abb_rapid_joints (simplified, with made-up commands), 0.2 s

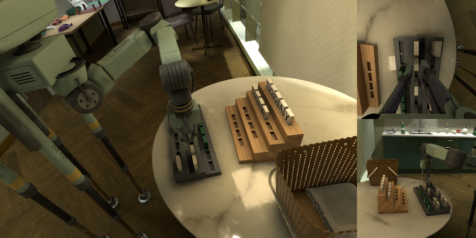R joints -43 105 84 128 75 86 1, 565 -146 867, 0 0 -100, -100 -5 0, 17. Torso joints 618. Base. Camera 596 -577 1346, -9 75 -65, 98 -6 -19
MoveAbsJ [-42.6,104.7,83.9,128.2,74.7,85.9,1.4], v10, fine, tool0;
g_MoveTo 17.3;
Set_torso [618.1];
Set_base [0.0,0.0,0.0];

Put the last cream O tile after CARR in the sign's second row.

MoveAbsJ [-42.7,104.3,84.4,128.3,75.1,85.6,1.5], v20, fine, tool0;
Set_base [-0.1,0.0,0.0];
